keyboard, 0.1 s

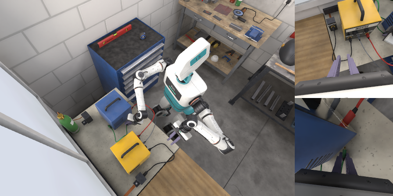R -117 1292 465, -50 86 4, 86 50 -10, 13. L 210 1104 273, -35 91 -24, -58 0 82, 26. Base. Camera 1314, 4 87 49, 100 -4 0

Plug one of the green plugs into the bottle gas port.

R> d3 r6 x13
